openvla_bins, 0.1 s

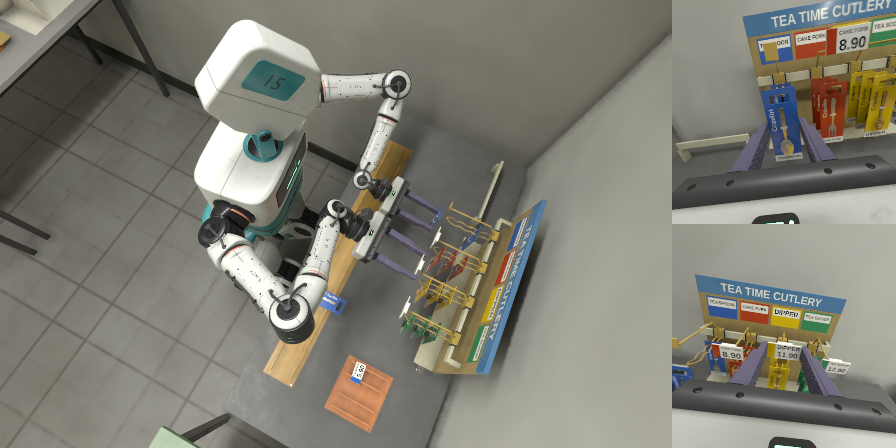R 213 107 1023, 85 51 10, -46 82 -34, 60. L 309 -15 1240, 87 49 2, -45 83 -34, 55. Base. Camera 1311, 5 -35 -93

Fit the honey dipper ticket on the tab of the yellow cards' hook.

131 130 129 128 128 128 115 128 128 128 128 128 128 104 128 128 128
